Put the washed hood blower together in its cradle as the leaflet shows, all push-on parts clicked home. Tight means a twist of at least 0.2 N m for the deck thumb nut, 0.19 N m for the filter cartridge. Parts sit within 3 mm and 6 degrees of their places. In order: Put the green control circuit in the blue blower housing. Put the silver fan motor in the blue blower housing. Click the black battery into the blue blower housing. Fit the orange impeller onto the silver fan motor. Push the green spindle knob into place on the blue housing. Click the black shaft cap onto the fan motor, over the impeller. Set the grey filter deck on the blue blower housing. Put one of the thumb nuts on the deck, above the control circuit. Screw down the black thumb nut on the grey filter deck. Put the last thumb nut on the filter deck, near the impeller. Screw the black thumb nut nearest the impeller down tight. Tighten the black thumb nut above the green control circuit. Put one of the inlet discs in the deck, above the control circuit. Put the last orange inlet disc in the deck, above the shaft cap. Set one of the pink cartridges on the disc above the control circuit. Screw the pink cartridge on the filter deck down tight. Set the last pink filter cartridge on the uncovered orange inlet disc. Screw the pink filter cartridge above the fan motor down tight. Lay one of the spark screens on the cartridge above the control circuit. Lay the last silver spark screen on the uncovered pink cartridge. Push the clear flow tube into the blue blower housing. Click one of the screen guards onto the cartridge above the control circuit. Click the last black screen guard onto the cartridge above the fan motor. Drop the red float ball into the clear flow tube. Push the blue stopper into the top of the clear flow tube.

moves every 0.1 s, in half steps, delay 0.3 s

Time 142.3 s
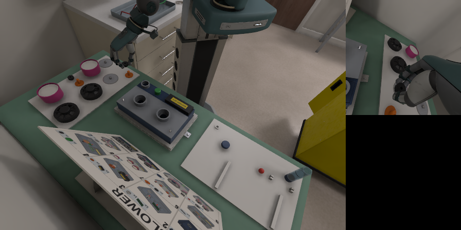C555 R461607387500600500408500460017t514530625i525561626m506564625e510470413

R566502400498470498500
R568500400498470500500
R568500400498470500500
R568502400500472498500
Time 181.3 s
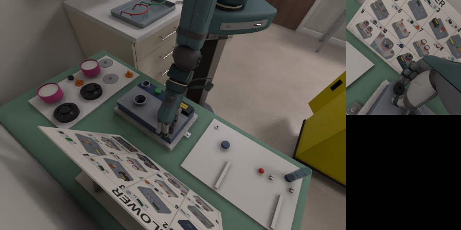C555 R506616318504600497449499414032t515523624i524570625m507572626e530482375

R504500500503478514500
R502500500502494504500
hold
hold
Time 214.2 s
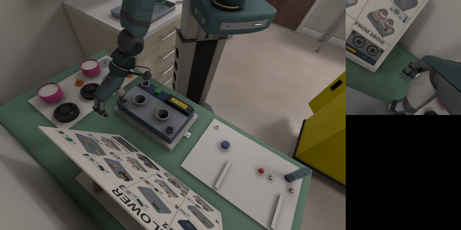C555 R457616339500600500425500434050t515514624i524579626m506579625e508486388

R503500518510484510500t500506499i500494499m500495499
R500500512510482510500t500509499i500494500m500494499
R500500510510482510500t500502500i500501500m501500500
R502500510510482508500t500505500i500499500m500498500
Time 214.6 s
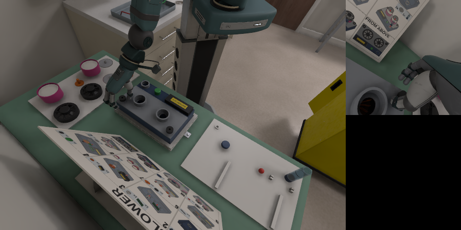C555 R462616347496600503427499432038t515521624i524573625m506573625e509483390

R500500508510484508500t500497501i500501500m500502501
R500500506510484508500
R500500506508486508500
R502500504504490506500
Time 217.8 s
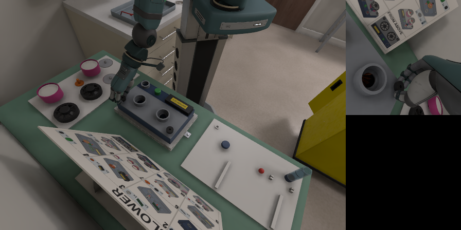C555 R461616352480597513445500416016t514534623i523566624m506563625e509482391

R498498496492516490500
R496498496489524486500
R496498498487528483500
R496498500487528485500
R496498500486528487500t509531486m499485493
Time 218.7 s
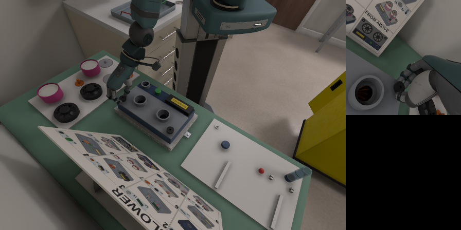C555 R462616351500600501422501437014t510534623i524565624m506562624e508482392

R494498502482528491500
R494498502480528491500t514530486i498488496m500487494
R494498502480528491500
R494500502480528493500
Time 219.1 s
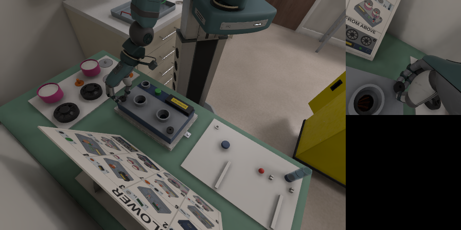C555 R462616351506599491413501451014t510534623i524565625m506561624e507482393

R496500502478528493500
R496500500476528495500
R498500498480522497500t515529486i497487495m499489495
hold
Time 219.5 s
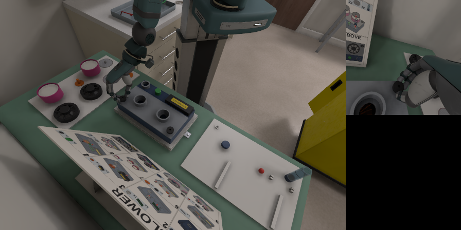C555 R461617352508596474404501472012t510536622i524565625m506559623e506483393

Rt517528486
hold
hold
Rt518527487i498486495m500491497
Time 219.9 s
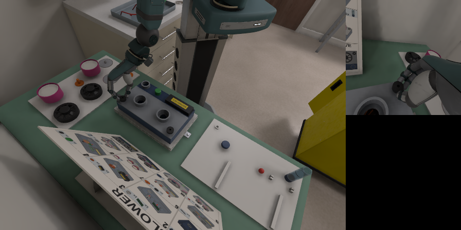C555 R462617352507594465402500481011t510537622i523566624m506559623e505484393

R500500498500500500500i498484495m500497500
hold
hold
Ri498481493m500499500
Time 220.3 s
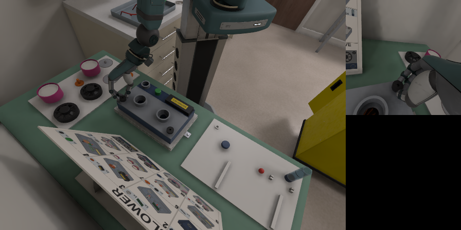C555 R462617353507594465402500481008t511538622i523567624m506554621e505484393

hold
R496500492t509514495i499489497
R494498488t501501500i499499500m500500499
R492496488t500498500i499502500m500502500
Rt501497500i499505501m500505501
Rt503492500i500508500m500513502
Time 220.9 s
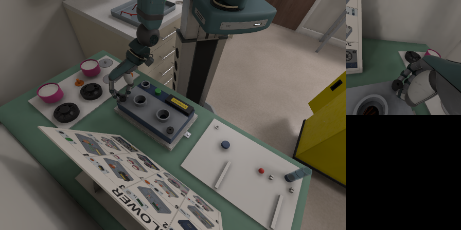C555 R462617353507594466402501481007t512539622i524568625m506553621e505484393

R494496490498500502500t505489501i501506500m501518504
R496496488506490504500t506487502i501500500m502521505
R498498490524468509500t505489502i501495500m502516504
R500498492538452513500t501496501m501503501
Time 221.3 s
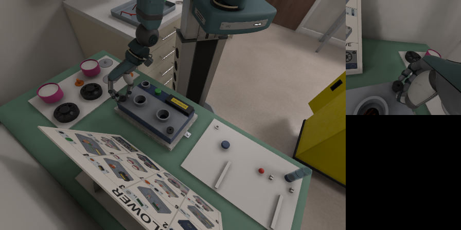C555 R462617352507594466402501481018t511532622i523574625m505557620e505484393

R500498494537446515500t499501500m500497500
R502498492535446517500t499503500
R504498494531446521500
R504498494527448525500
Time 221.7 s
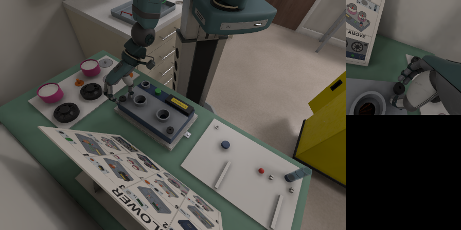C555 R461616351506599486410499457036t516521624i524571625m507574625e507483393

R506500494525448527500
R508502494521456523500
R506502498512476512500
hold
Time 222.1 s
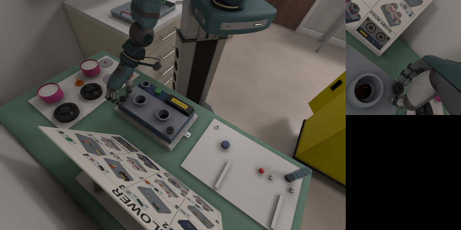C555 R461616351487599510437500422032t515523624i524570625m507570625e509482391

hold
Rt500503500i500496500m500496500
hold
Rt500504500i500496500m500496500
Rt500504500i500501500m500496500
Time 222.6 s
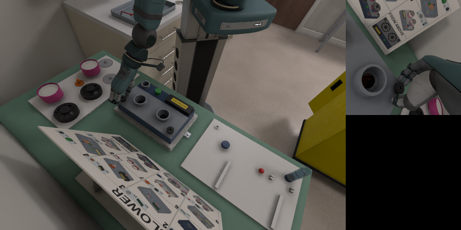C555 R462616351480597513446501416032t515524624i524570625m507570625e509482391

Rm500496500
Rt499504500m500496500
Rt499504500m500496500
R500500500498502500500t500499500m499500500
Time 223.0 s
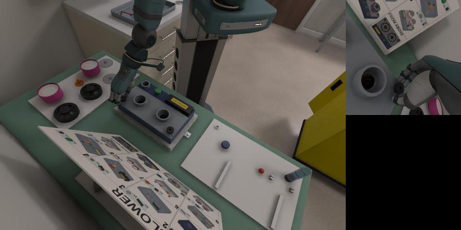C555 R461616351480597513446500416025t516527624i524568625m507566625e509482391

R498500500494512494500t501509497i499494499m499495498
R496500502491522486500t502521493i498489498m499490496
R496498502489526484500t504530488i498485496m499486494
R496498502487526485500t504525490i498487496m500489495
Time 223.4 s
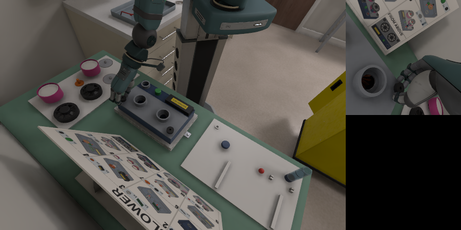C555 R462616351481597512444500417023t515529624i524569625m506563625e509482391

R496498502486526487500t505524491m500489495
R496498502486528487500t506527489m500487494
R496498502486528487500t507531487i499489497m499485493
R496498504484528489500t509532486m499484493
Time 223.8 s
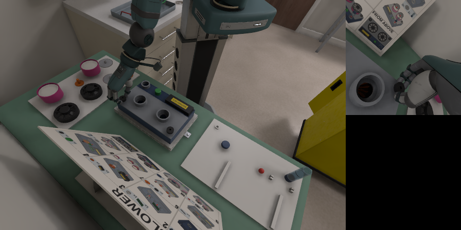C555 R461616351494600506430500429016t513532623i523564624m506562625e509482392

R496498504484528489500
R496500504484528489500i498490496
R498500506482528491500t513532486m498483492
R498500506482528491500
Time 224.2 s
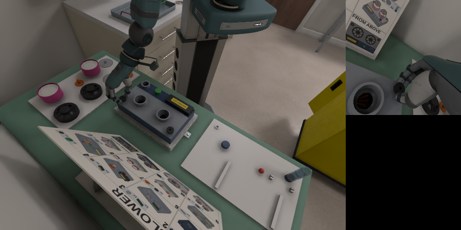C555 R461616351503600495417500445015t510532623i524562625m507562625e508482392

R498500506482528491500
R498500504480528493500t515531486i497488496
R498500504478528495500
R498500504478526495500
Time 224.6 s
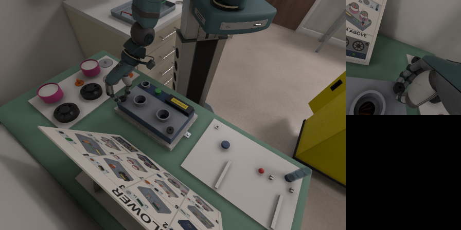C555 R461616351508598482407500462014t509533623i524563625m506561624e507483393

R498500500486516497500t516530487i498485495m499487494
hold
R498500496498502500500t517529486i498485494
hold
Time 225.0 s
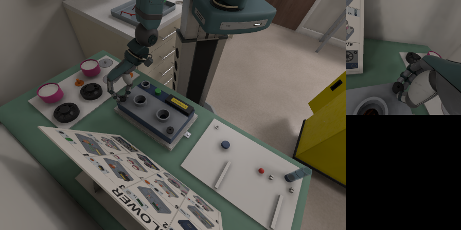C555 R461616352507594466402500481011t509535622i523564625m506559623e505484393

hold
Rt517528487i497484494m501492497
R500500498500500500500i497482494m501498500
hold
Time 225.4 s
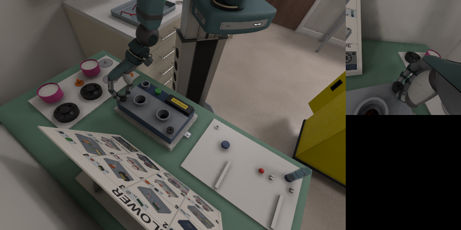C555 R462617353507593465402500482008t510536622i524565625m505554621e505484393

hold
Rt515526487i498480493m500497499
Rt513522490i498482494
R496500492t506510497i499493498m500499500
R496498488t500499500i499501500m500501500
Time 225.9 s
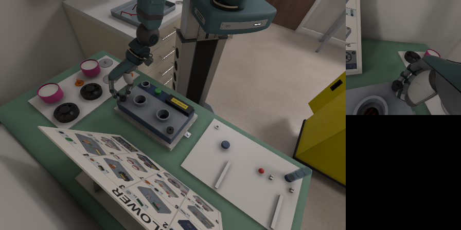C555 R462617353507593465402501482007t512538622i524567625m506553622e505484394

R496498488t500497500i499503500m500504500
Rt501496500i499505500m500506501
R496498490t503490501i500508500m501516503
R496496490500498502500t505488502i500504500m501520505
R496496488514480507500t505487502i501499500m502523506
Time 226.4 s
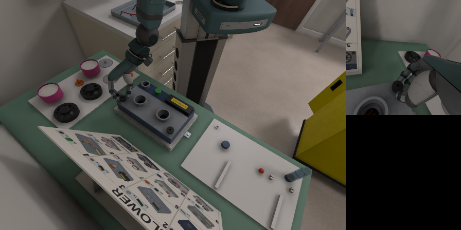C555 R462617353507593465402501482011t510534622i523569625m505552620e505484393

R497496484532458511500t503493501i501496500m502522505
R500498490539448515500t501499500m501504501
R502498494537446517500t500502500i500498500m500496500
R502498494533446519500m499493500
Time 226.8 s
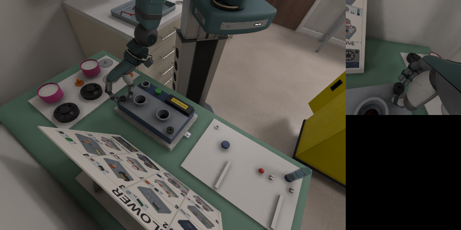C555 R461616351508597477405500468037t516521624i524572625m507575626e506483393

R504500492529446523500
R506500494527446525500m500498500
R508500496525448527500
R506500496517464521500
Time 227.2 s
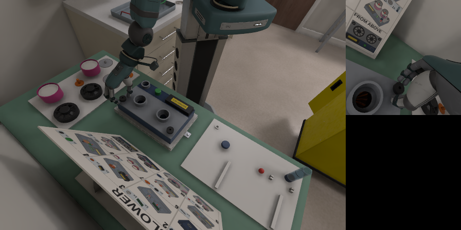C555 R461616351499600501423500437032t516523624i524570625m506571626e508482392

hold
hold
R500500500500500500500t499503500i500496500m500496500
Rt499504500i500495500m500494500
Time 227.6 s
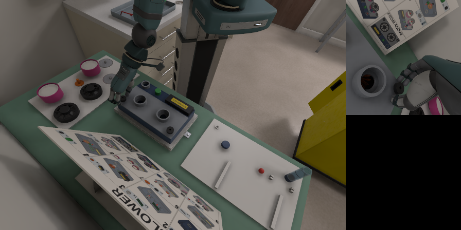C555 R461616351480597513446500416032t516523624i524570625m507570626e509482391

Rt500504500i500495500
Rt500504500i500499500m500494500
Rt500504500i500500499m500494499
Rt500504500m500494499
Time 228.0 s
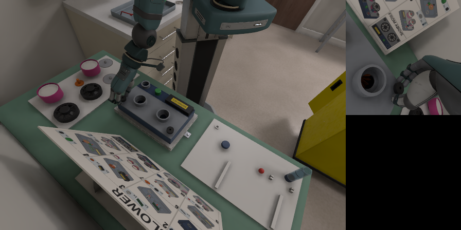C555 R461616351480597513446500416026t515526624i524568626m507566626e509482391

Rt500499500i500498500m500499500
R502500500498502498500t501511497i499491499m499494498
R500500500494512494500t502524491i498485496m499488494
R498500502490522488500t504533485i497481493m499483491
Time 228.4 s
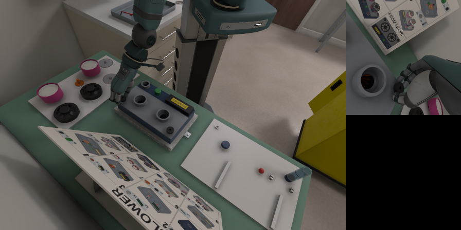C555 R461616351480597513446500416021t515529625i524568625m507562626e509482391

R498500502489526484500t504529488i497483494m499486493
R498498502489526486500t505524491i498484495m499488495
R498498504487528485500t506527490i498483495m499486494
R496498504486528487500t508530487m500484492
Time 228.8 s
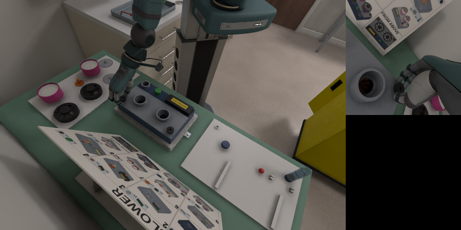C555 R461616351488599510437500422017t513531623i524566626m507560625e509482391

R498498504486526487500t508532486m499483492
R498500504486526487500t509532486i497487495
R498500504484528489500t510532486
R498498504482528489500
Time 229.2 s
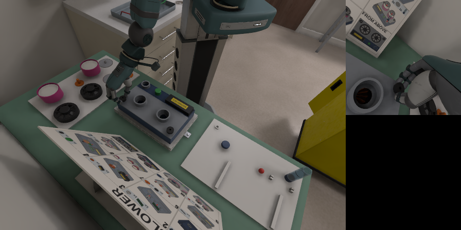C555 R461616351500600500421500438015t511531623i524561625m507561625e508482392

R498498502482528491500
R498498502482528491500t513530487i497485494m501486493
R498498504480528493500
R498500504480528493500
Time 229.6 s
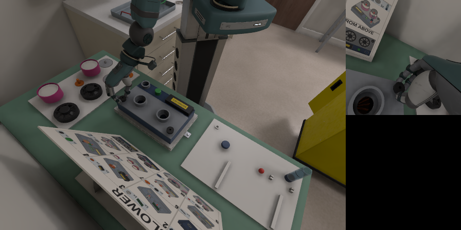C555 R461616351507599487410500455012t509533623i524562625m504558624e507483393

R498500504478528493500
R500500504478526495500t516529487i496484494
R500502502486518497500
R500502500494508498500t518529487i496483493
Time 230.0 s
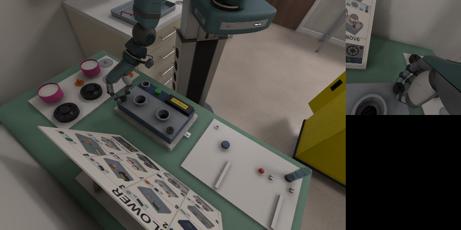C555 R461616351508596474404500472011t507534622i525562625m504558624e506483393

hold
hold
R500500498500500500500t518529487m501489495
hold
